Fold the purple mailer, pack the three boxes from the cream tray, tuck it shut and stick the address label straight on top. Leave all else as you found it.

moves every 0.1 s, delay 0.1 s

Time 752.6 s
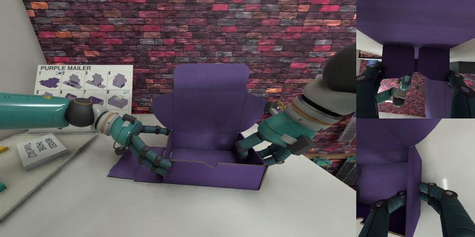C523 R544552309480591536597522498006t500489642i512512646m488512646e619481251 L492549317592539491510499600126t500573646i512427646m488427646e390503270

R497506501499505488500
R497508501499505487500
R497510501498505487500
R498511501498505487500
R498513501498505487500t500513494i500482492m500483492
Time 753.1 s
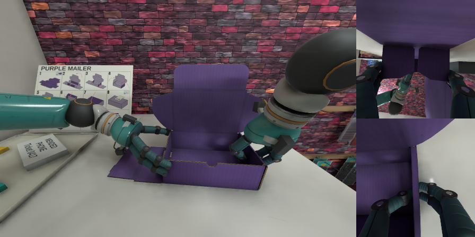C523 R544553309505594535599499489004t500491641i512512646m488512646e609483262 L492549317592539492510499600126t500573646i512428646m488427646e391504270

R498515501498505486500
R498516501497504487500
R498517501497504488500
R499517501498503492500 Lt500471506i500526505m500521506
hold
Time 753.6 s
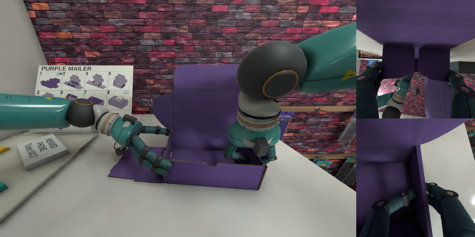C523 R543554310528591532596477481002t500495638i512514646m488514645e597484271 L492549317592539491510499600126t500574646i512428646m488427646e391504270

hold
R502514500
hold
R502515500498500499500
R502516500498501497500
R502517500498502496500t500507499m500480493
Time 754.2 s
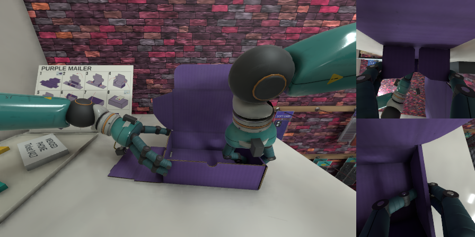C523 R543555310531590531595474480002t500496637i512514646m488515645e595485272 L492549317592539491510499600126t500574646i512428646m488427646e391504270

R502517500498502497500
R502518500498501497500
R503518500498501497500
R503518500498501498500
hold
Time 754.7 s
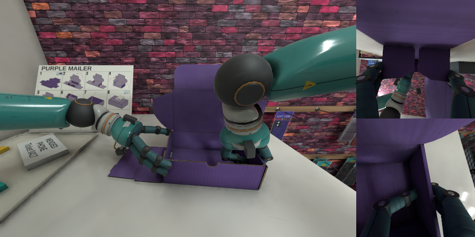C523 R543555310538588529592468478000t500499636i512516646m488516646e591486274 L493549317592539491510499600126t500574646i512428646m488427646e391504270

hold
hold
L501501502500500500500i500527505m500520505
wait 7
Lt500480505i500519504m500513504
Lt500494502i500505502m500504502
Lt500501500i500499500m500499500
Lt500502500i500498501m500498500
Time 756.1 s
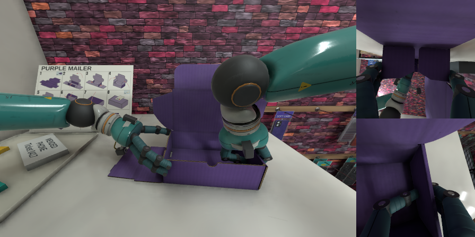C523 R543555310538588529592467478000t500499635i512516647m488516647e591486274 L493549317592539491510499600126t500575645i512426646m488425646e391504270

Lt500503499i500497500m500498499
Lt500503498i500496498m500497498
Lt500506496i500494496m500494496
Lt500504497i500495497m500495497
Li500497498m500497499
hold
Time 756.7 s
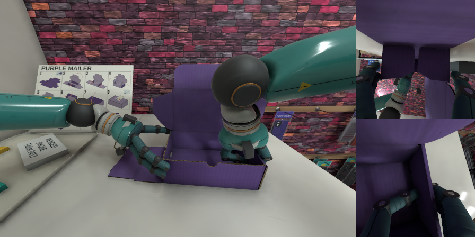C523 R543555310538588529592467478000t500499635i512516647m488516647e591486274 L493549317592539491510499600126t500582641i512419643m488419642e391504270

hold
Lm500501500
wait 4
L500501501
R504517499 L499501501
R504519499 L496501501
R504520499 L489499502
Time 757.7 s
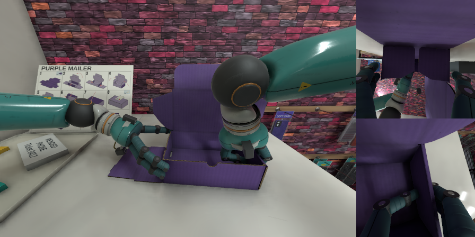C523 R543555310538588529592467478000t500499635i512516647m488516647e590486274 L492549317592539491510499600126t500582641i512419643m488419643e390504270

R505522499 L485497504
L491498504
hold
hold
hold
R505517499 L500501500499501501500
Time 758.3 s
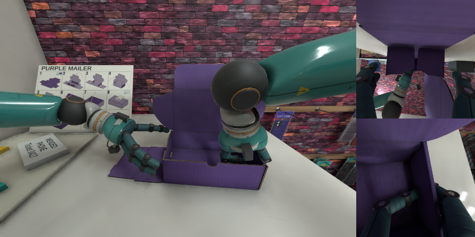C523 R543557310538588530592467478000t500500635i512516647m488517647e590486274 L488547317592539491510499600126t500582641i512419643m488419643e388503269

R505515498499498506500 L497498491499500502500
R505513498499496511500 L496493481500500504500
R506511498499495513500 L501480474500502507500
R505510498499495512500 L511470473500505508500
R505511498499497508500 L528473481500507506500
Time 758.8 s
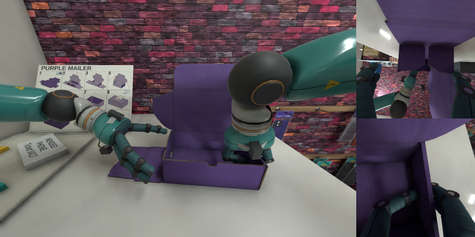C523 R543556310524591532597480483001t500498637i512516647m488516647e599485269 L487541308588546490512500599126t500582641i512419643m488419643e382492268

R504512499 L543483489499507503500
L552494495499506500500
L554501497499505499500
L555505497499505498500
R503512499 L554505498500505498500
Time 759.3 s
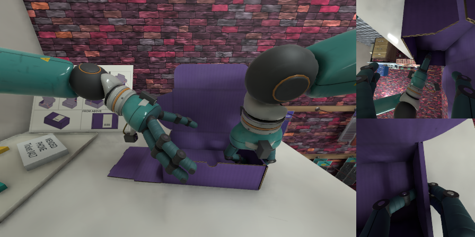C523 R543556310520592533598485485002t500497638i512516647m488515647e601485268 L511535302585548479523501597126t500582641i512419642m488419643e400492281

L555505498500504498500
L552506498500504499500
L539512498500503499500
L523517499
L510517501
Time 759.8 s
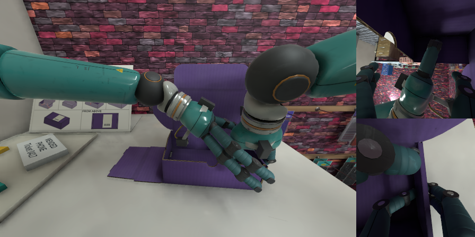C523 R543556310519592533598485485002t500496638i512515647m488515647e601485268 L536539300585546473530500595126t500582641i512419642m488419643e421499286

L504513501
L500508501
Lt500500501
hold
Lt500499501
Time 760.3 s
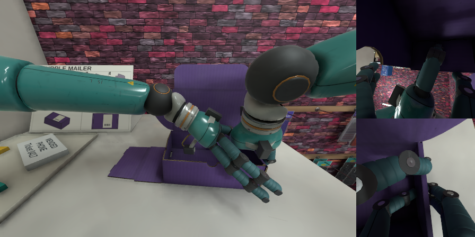C523 R543556310520592533598485485002t500496638i512515647m488515647e601485268 L538543300585545474530499595126t500583641i512419642m488419643e422500286

hold
L499502502
L497502502
L497509501
L498517501
L498523501497500501500t500498501
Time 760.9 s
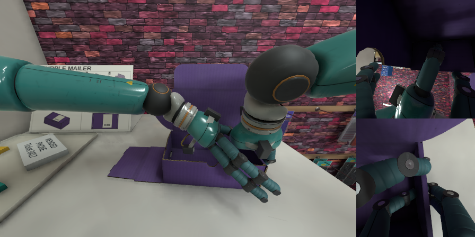C523 R543556310520592533598485485002t500496638i512515647m488515647e601485268 L538543300585545474530498595126t500583641i512419642m488419643e422502286

L497528501t500498501
L497526501t500497501
L496524501t500496502
hold
Lt500494503
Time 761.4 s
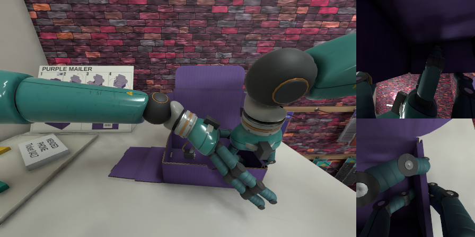C523 R543556310520592533598485485003t500495639i512514646m488514647e601485268 L538546300587543477531490595126t500585639i512419642m488419643e422505285

Lt500493504
hold
Lt500492505
Lt500491505
L496514503t500490506i500507504m500507504
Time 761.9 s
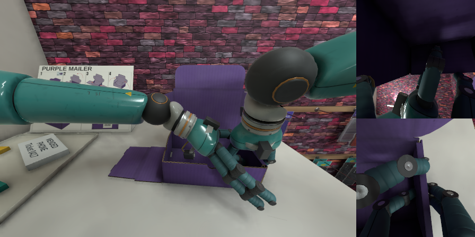C523 R543556310520592533598485485003t500495639i512514646m488514647e601485268 L538546300587543477531489595126t500585640i512419642m488419643e421505285

L496504504t500486506i500512504m500511504
L490492504488499507500t500486505i500512503m500511503
L480479505490497507500t500487503i500510501m500510501
L467472505493495507500t500492502i500513500m500513500
L456476505497494507500t500497500i500512500m500512500
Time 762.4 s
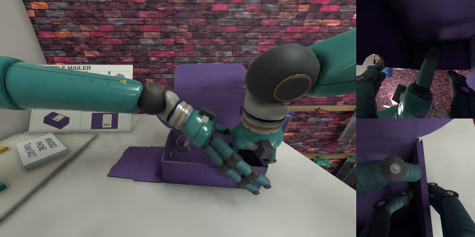C523 R543556309519592533598485485003t500495639i512514646m488514646e601484268 L532539302585548476528498596120t500570645i512434646m488434646e413493286

L450486505500495507500t500496500i500512500m500512500
L448491506503496507500t500490500i500513500m500513500
R501511500498501499500 L448495508507501507500t500489500i500513500m500513500
R501511500498502494500 L449501510514510506500t500489500i500512500m500512500
R500511500498504489500 L453506512519516505500t500490500i500512500m500512500e480493487
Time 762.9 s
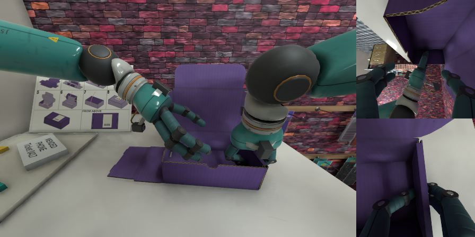C523 R543556310521592533597483484003t500495639i512514646m488514646e599485269 L505532305579560485524492597088t500559646i512454646m488454646e393481279

R500511500498505488500 L460510513520520504500t500491500i500512500m500512500
R501510500498504491500 L465511513521522504500t500490500i500512500m500512500
R502509500498502495500 L466513512522522504500t500489500i500505500m500506500
R502509500 L467513512522522504500t500489500i500505500m500505500
L467513511522523504500t500490500i500504500m500504500
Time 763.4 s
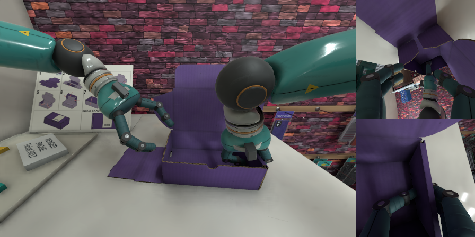C523 R543556309537588529592468479002t500495639i512514646m488514647e591486273 L483537312568572483559461571058t500544646i512468647m488468647e387480275

L467513511522523503500t500488500
L467512511522522503500t500498500
L466512512522522504500t500491498i500508498m500508498
L467512512522522504500t500498500i500501500m500501500
L470511510520520503500t500490498i500505499m500505499
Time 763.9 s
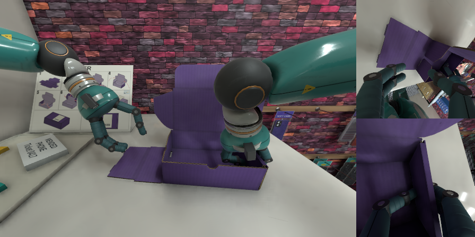C523 R543556309537588529592468479002t500495639i512514646m488514647e591486273 L464543318557582489582446520039t500531645i512475646m488475646e382480270

L477510508515516502500t500499501i500496501m500497501
L485507506510510502500i500497501
L494504503504505501500t500502501
hold
Lm500499500
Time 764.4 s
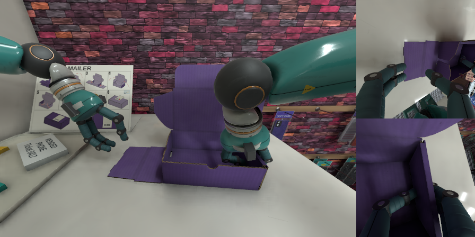C523 R543556310537588529592468479002t500496638i512514646m488514647e591486273 L455546321553585494584447492039t500529646i512473647m488473647e379481268

hold
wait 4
L501511500
L502520500e503506502
L503521500
L502517501
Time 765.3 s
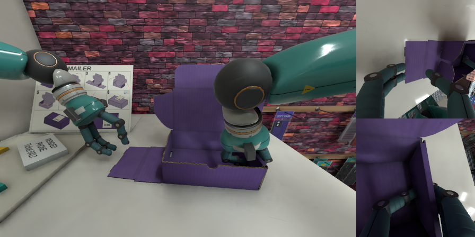C523 R543556310537588529592468479002t500496638i512514646m488514647e591486273 L456551321553585494584447492039t500529646i512473647m488472647e380483268

L502515500
L503512500
L507507500
L511505499i500498500
L513504499m500498501
